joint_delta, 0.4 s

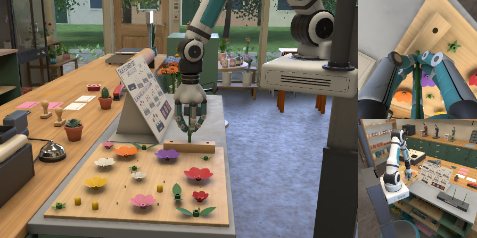R joints -48 32 121 1 27 -50, 356 327 91, 0 0 -100, -12 99 0, 13, tips 0 -14 147, 14 -4 147, 9 12 147, -9 12 147, -14 -4 147. Torso joints 822. Base. Camera -220 1408 484, 47 -83 -29, -87 -50 1

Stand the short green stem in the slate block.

R500502500500499500487t500506500i493502500m494492501r505493500l509503501 B500500500
